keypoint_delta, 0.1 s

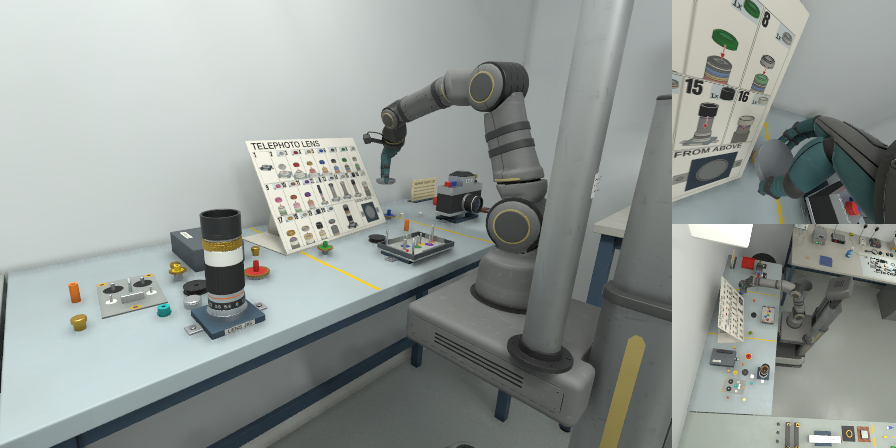R 157 167 1119, 0 100 1, 8 -1 100, 51, tips 12 7 105, 20 71 105, 6 71 105. Base. Camera 314, 0 27 96, 100 -2 0

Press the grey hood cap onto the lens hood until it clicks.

R451480454507500513493501484t505547483i497473494m500477494 B500500500
